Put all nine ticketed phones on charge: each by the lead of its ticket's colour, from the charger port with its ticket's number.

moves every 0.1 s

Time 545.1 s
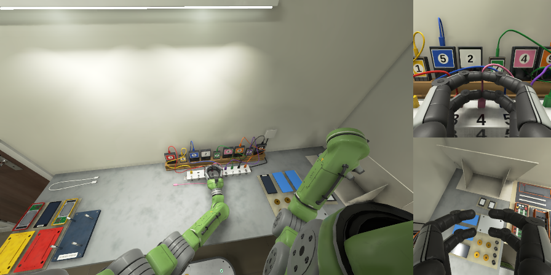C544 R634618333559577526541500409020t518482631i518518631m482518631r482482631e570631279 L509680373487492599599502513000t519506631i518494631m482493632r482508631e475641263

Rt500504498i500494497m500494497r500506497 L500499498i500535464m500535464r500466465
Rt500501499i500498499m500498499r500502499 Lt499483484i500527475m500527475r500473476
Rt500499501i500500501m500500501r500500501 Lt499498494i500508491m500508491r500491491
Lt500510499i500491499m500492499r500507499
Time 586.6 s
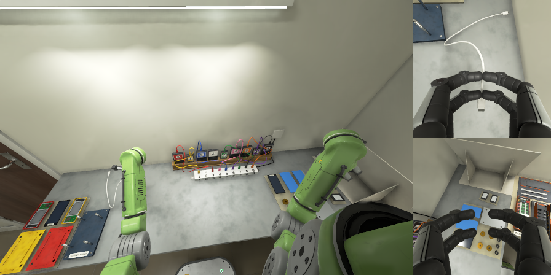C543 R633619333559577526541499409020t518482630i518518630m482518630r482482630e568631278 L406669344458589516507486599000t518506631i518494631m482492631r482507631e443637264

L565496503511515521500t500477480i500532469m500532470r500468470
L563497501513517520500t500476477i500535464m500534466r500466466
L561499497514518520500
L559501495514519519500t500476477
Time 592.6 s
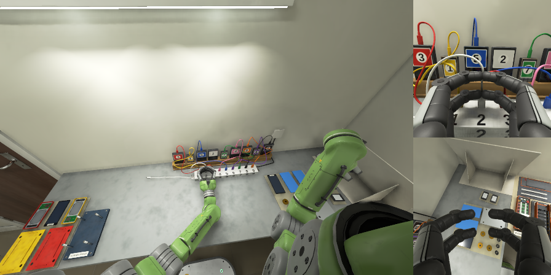C543 R633619333559577526541499409020t518482630i518518630m482518630r482482630e568631277 L499680371488492599599500512000t519506632i518494631m482492631r482507632e467646256

Lt500509499i500491499m500493499r500508499
Lt500511499i500488499m500490499r500510499
Lt500511502i500486502m500489501r500511501
Lt500504501i500493501m500494501r500506501
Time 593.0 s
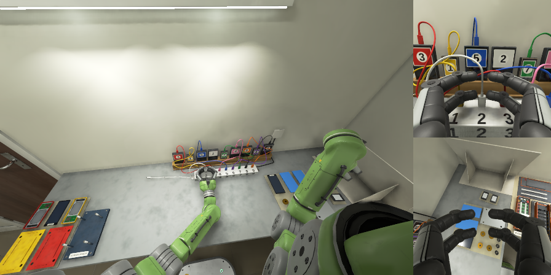C543 R633619334559577526541499409020t518482630i518518630m482518630r482482630e568631278 L498680371488492599599500512019t519518631i518483630m482483630r482517630e466646256

Li500499500r500502500
L500498498i500501500m500501500
L501497489r500499500
L501496478500501500500
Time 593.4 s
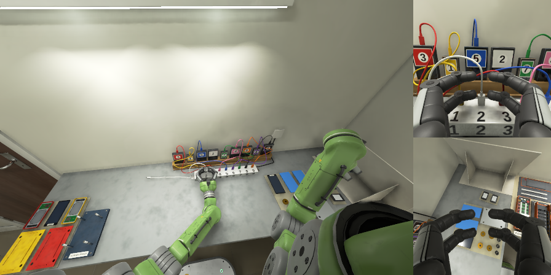C543 R633619334559577526541499409020t518482630i518518630m482518630r482482630e568631277 L499680368488493599599500512018t519517631i518483630m482483630r482517630e466646254

L497494466499505503500
L490492461498510507500
L475492466495515512500
L462491476492519516500
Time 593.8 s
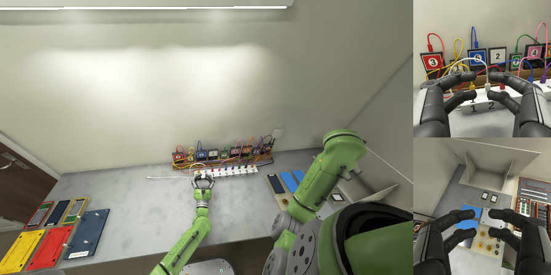C543 R633619334559577526541500409020t518482630i518518630m482518630r482482630e568631278 L493677356504498600599512496018t519517631i518483630m482484630r482517630e452649237

L453493486490520519500
L449494493488519520500
L448496495486517521500
L448496494485516522500
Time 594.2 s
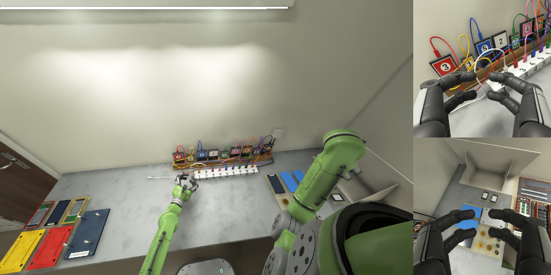C543 R633619334559577526541499409020t518482630i518518630m482518630r482482630e568631278 L474676352527521594587535467018t519517631i518483630m482484630r482517630e448647219

L449497494484515522500
L449497496483514522500
L451498502482513522500
L454497508481512522500
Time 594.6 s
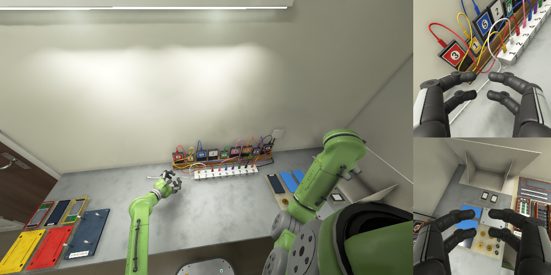C543 R633619334559577526541500409020t518482630i518518630m482518630r482482630e568631278 L456675351534547582568548444018t519517631i518483630m482484630r482517630e452646225

L458497515480512522500
L462497520479512521500
L465496522478513520500
L466495521478513520500
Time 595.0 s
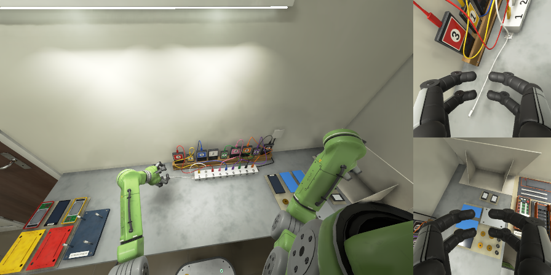C543 R633619334559577526541499409020t518482630i518518630m482518630r482482630e568631278 L438675359527579555539543419018t519517631i518483630m482484630r482517630e445642249

L465496518477513520500
L465498515477513519500
L465502511476512517500
L467507508476512516500
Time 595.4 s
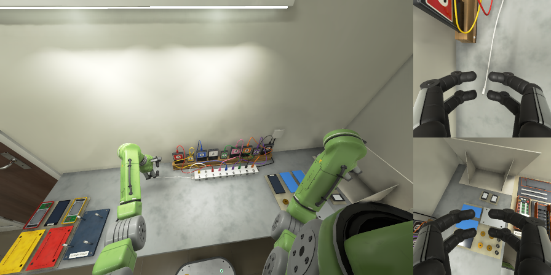C543 R633619333559577526541499409020t518482630i518518630m482518630r482482630e568631278 L423676364511597522515520403018t519517631i518483630m482484630r482517630e438631274

L474512506479510514500
L483515503483508511500
L491518500489504506500
L497518499
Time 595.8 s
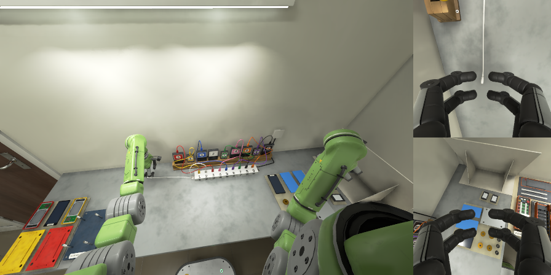C544 R633619333559577526541499409020t518482630i518518630m482518630r482482630e568631277 L416683364500600500504500400018t519517631i518483630m482484630r482517630e436622289

L500512498
L500504498
hold
hold
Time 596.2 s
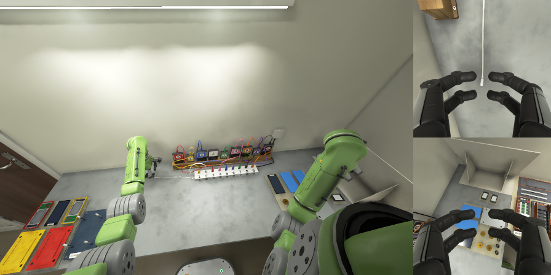C543 R633619333559577526541500409020t518482630i518518630m482518630r482482630e568631277 L416685364500600500504500400018t519517631i518483630m482484630r482517630e436622290

L500500499
hold
hold
L501499498
hold
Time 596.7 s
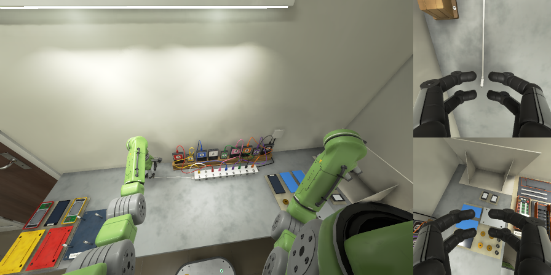C544 R633619333559577526541499409020t518482630i518518630m482518630r482482630e568631277 L416685364500600500504500400018t519517631i518483630m482484630r482517630e436622289

hold
hold
L501510498500502500500
L501520498500503500500
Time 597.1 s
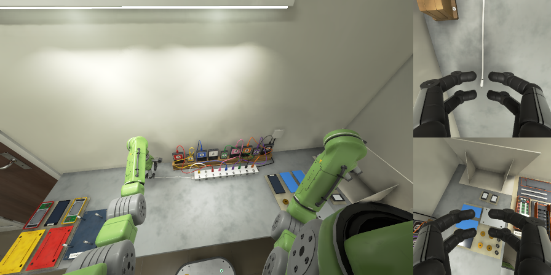C543 R633619333559577526541499409020t518482630i518518630m482518630r482482630e568631277 L417686364500600500503500400018t519517631i518483630m482484630r482517630e436623289

L501524497500503500500
L501521498500503500500
L501519498
L500515499
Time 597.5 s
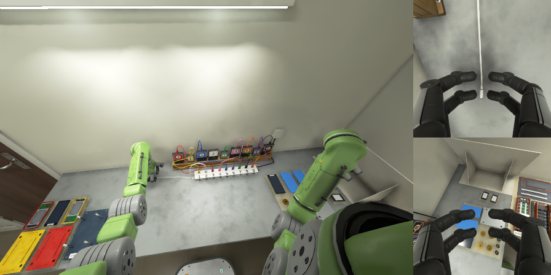C543 R633619333559577526541499409020t518482630i518518630m482518630r482482630e568631277 L417695364500600499499499400018t519517631i518483630m482484630r482517630e436624289

L500512498
L499509499
L499506499
L499504499
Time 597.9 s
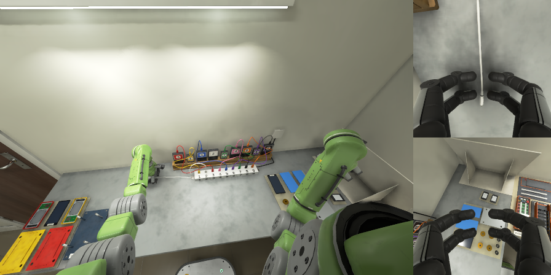C543 R633619333559577526541499409020t518482630i518518630m482518630r482482630e568631277 L417700364500600500500500400018t519517631i518483630m482484630r482517630e436624290

L500503498
L500500499
hold
Lt500497500i500503500m500503500r500497500
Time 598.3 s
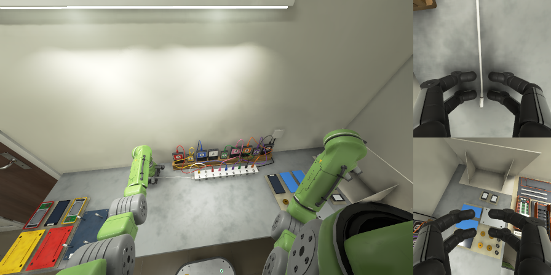C543 R633619333559577526541499409020t518482630i518518630m482518630r482482630e568631277 L417701364500600500500500400018t519517631i518483630m482484630r482517630e436625290

Lt500495500i500505500m500505500r500495500
Lr500495500
Lt500496500i500505500m500505500r500495500
Lt500497500i500505500m500505500r500495500
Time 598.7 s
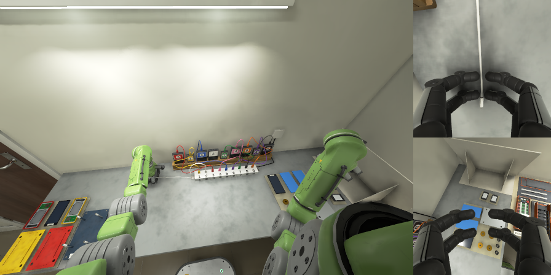C543 R633619333559577526541499409020t518482630i518518630m482518630r482482630e568631277 L417701364500600500500500400007t519511631i518489630m482489630r482511631e436625290

Lt500496500i500505500m500505500r500495500
Lt500496500i500505500m500505500r500495500
Lt500496500i500505500m500499500r500499500
Lt500496499i500505500m500500499r500500499
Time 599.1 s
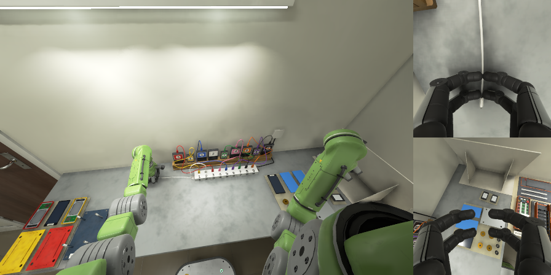C543 R633619333559577526541499409020t518482630i518518630m482518630r482482630e568631277 L417700364500600500500500400000t519508632i518493631m482491631r482508631e436625290

Lt500495499i500506499
Lt500494499i500504499
Lt500495496i500507495m500506497r500493497
Li500508495m500507497
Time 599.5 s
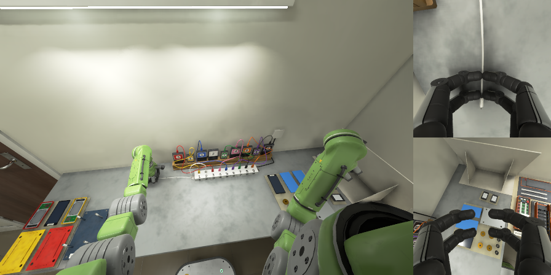C543 R633619333559577526541499409020t518482630i518518630m482518630r482482630e568631277 L417701364500600500500500400000t519507632i518493632m482492630r482508630e436625290

Lt500495495r500493497
Li500509495
Lm500507496r500492496
L500498499t500493495i500510494m500508496
L500495499i500511493m500509495r500491495
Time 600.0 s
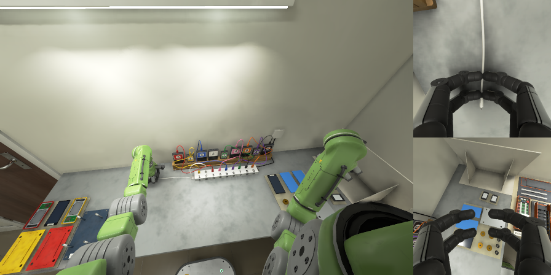C543 R633619333559577526541499409020t518482630i518518630m482518630r482482630e568631277 L417700364500600500500500400000t519507632i518493632m482492631r482507631e436625290

L500489499t500492495i500512493m500510495r500490495
L499483499t500492494i500513492m500510494r500489494
L500478498t500491493m500511493r500489493
L500475496i500514491m500512492r500488492
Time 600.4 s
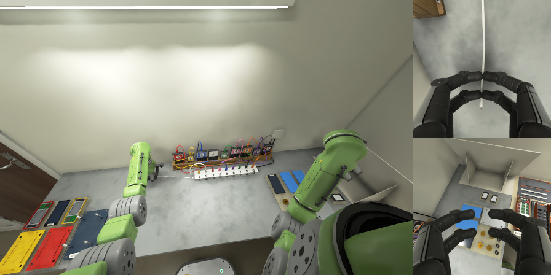C543 R633619333559577526541499409020t518482630i518518630m482518630r482482630e568631277 L417693363500600500500500400000t519507632i518494632m482492631r482507631e436624289

L503467492502498501500t500490493i500515490m500513492r500487492
L505456486505495502500
L510451475509490504500t500489492i500516489m500514491r500486491e512516465
L515452463512486505500i500517489m500515490r500485490
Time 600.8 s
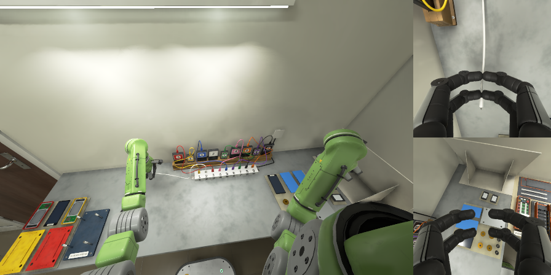C544 R634619333559577526541499409020t518482630i518518630m482518630r482482630e568631277 L420676356495599509509510401000t519507632i518494632m482492631r482507631e439628279

L522460453511483504500t500488492i500518488m500516490
L527467448510482502500t500488491i500518487m500517489r500484489
L531475446507481499500t500487490i500519486m500517488r500483488
L534480447505481497500i500520486m500518488r500482488
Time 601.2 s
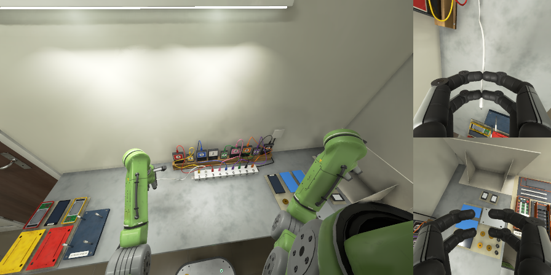C543 R633619334559577526541499409020t518482630i518518630m482518630r482482630e568631278 L431662337489597521533524409000t519507632i518494632m482492631r482507631e447633256

L538486450503481496500t500486490i500520485m500519487r500481487
L542491452502481495500t500486489i500521484m500519486r500481486e508497455
L547496455500480493500t500485489i500522484m500520486r500480486
L550502458498480492500i500522483m500521485r500479485
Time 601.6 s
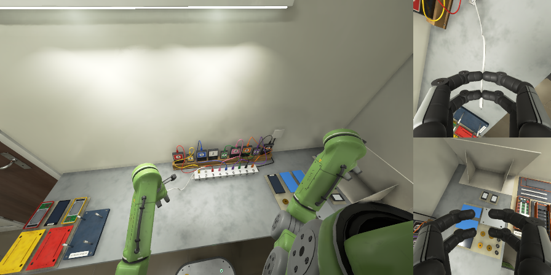C543 R633619334559577526541499409020t518482630i518518630m482518630r482482630e568631278 L447659320489597522555524420000t519507632i518494632m482492631r482507631e450632237

L551510461496480491500t500484488i500523482m500521484r500479484
L551519465495480491500m500522484r500478484
L548531470493479491500t500484487i500524481m500523483r500477483
L542542475492478492500t500483486i500525480m500523482r500477482
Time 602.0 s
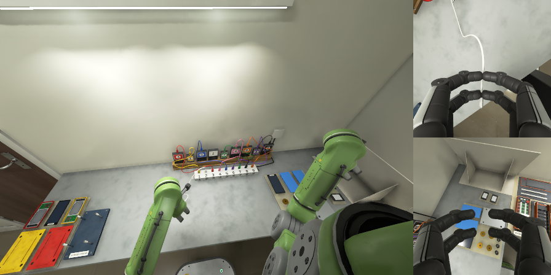C543 R633619334559577526541499409020t518482630i518518630m482518630r482482630e568631278 L470668305496599513580511441000t519507632i518494631m482492631r482507631e448628228

Re500499500 L534552481492477494500m500524481r500476481e497510501
L527558486492477495500t500482486i500526479
L518556491493479496500t500482485i500527478m500525480r500475480
L510549495495482497500i500527477r500475479
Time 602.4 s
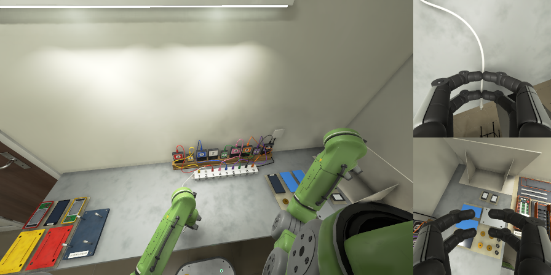C543 R633619334559577526541499409020t518482630i518518630m482518630r482482630e568630278 L480690300499600501595502467000t519507632i518494631m482492631r482507631e448632229

L504538497498488498500t500481484i500528476m500526478r500474478
L501527498m500527478
L500516499t500480483i500529475m500527477r500473477
L499507499500500500500i500529474m500528477r500472476
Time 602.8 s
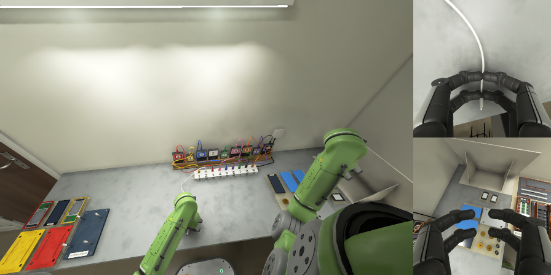C543 R633619334559577526541499409020t518482630i518518630m482518630r482482630e568630278 L481700300500600500597500475000t519506632i518494631m482492631r482507631e448635230

Lm500528476
Lt500479482i500530473m500529475r500471475
Li500531472r500471474
Lt500483485i500526477m500525479r500475479
Lt500495493i500511490m500511491r500490491
Lt500507498i500494498m500496499r500505499
Lt500510499i500489499m500491500r500510500
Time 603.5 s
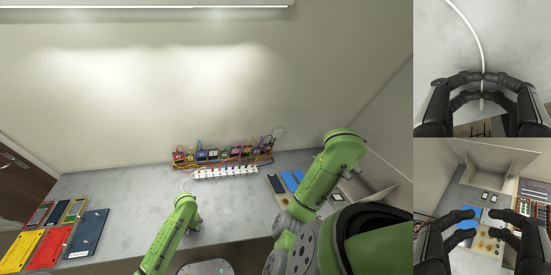C543 R633619334559577526541499409020t518482630i518518630m482518630r482482630e568630278 L480700300500600500597500475000t519509630i518494630m482492629r482508630e448635230

Lt500510501i500487501m500490501r500511501
Lt500505501i500492501r500507501
Li500498500m500498500
L500499499t500499500i500501500
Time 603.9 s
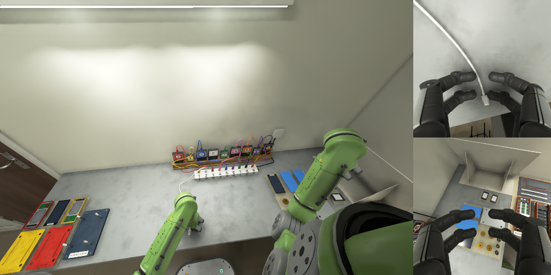C543 R633619334559577526541499409020t518482630i518518630m482518630r482482630e568630278 L480700300500600500597500475019t519517631i518483630m482483630r482517631e448635230

L500492499r500499500
L499483499
L499476499
L500474500
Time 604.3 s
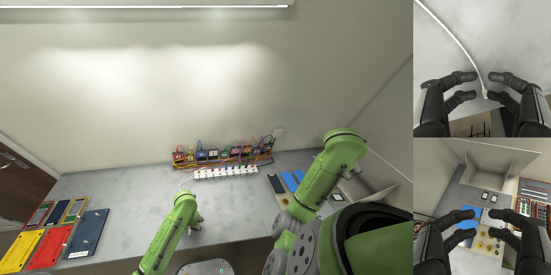C543 R633619334559577526541499409020t518482630i518518630m482518630r482482630e568630278 L480694300500600500597500475017t519516630i518484630m482483630r482516630e448633230

L500473501
L500473501
L500481501
L500491500
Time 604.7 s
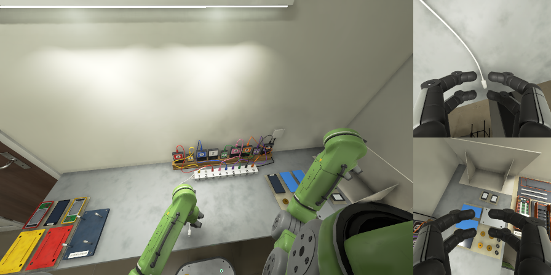C543 R633619334559577526541499409020t518482630i518518630m482518630r482482630e568630278 L481684301500600500597500475017t519516630i518484630m482483630r482516630e449629231

hold
hold
L498508498500495500500
L498515497500490500500
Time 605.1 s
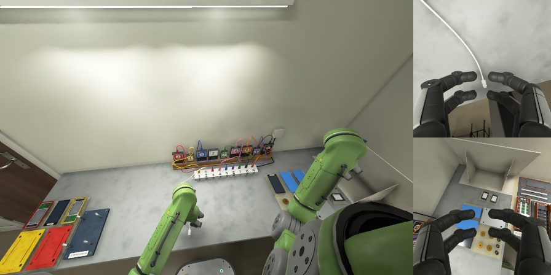C543 R633619334559577526541499409020t518482630i518518630m482518630r482482630e568630278 L481684301500600500597500477017t519516630i518484630m482483630r482516630e449629231

L498520496500486500500
L498520496501485499500
L498519497501486500500
L498517497500489500500
